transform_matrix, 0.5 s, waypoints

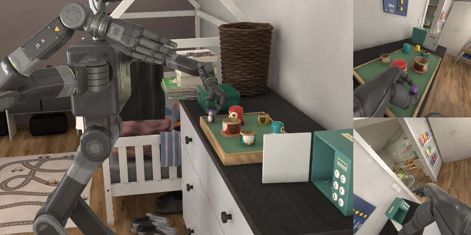R 264 -479 491, 79 48 -38, 49 -87 -9, 96, tips 15 -12 123, 21 106 124, 4 106 125, -13 107 122, -28 104 102. L 391 219 85, -33 -64 -70, -89 45 2, 10, tips 15 -29 124, 15 -62 125, 7 -45 62, -10 -42 56, -22 -42 51. Camera 386 -1653 675, -7 95 -31, 100 7 -3
right matrix: 0.367 0.486 0.793 0.264 0.115 -0.870 0.480 -0.479 0.923 -0.085 -0.375 0.491; gripper: 0.096; thumb: 0.015 -0.012 0.123; index: 0.021 0.106 0.124; middle: 0.004 0.106 0.125; ring: -0.013 0.107 0.122; little: -0.028 0.104 0.102
left matrix: -0.302 -0.892 -0.335 0.391 -0.626 0.451 -0.636 0.219 0.719 0.017 -0.695 0.085; gripper: 0.010; thumb: 0.015 -0.029 0.124; index: 0.015 -0.062 0.125; middle: 0.007 -0.045 0.062; ring: -0.010 -0.042 0.056; little: -0.022 -0.042 0.051

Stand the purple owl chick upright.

right matrix: 0.367 0.486 0.793 0.264 0.114 -0.870 0.480 -0.479 0.923 -0.086 -0.375 0.491
left matrix: -0.303 -0.893 -0.334 0.391 -0.627 0.450 -0.636 0.219 0.718 0.017 -0.696 0.081; gripper: 0.000; thumb: 0.017 -0.044 0.120; index: 0.017 -0.049 0.121; ring: -0.011 -0.043 0.056
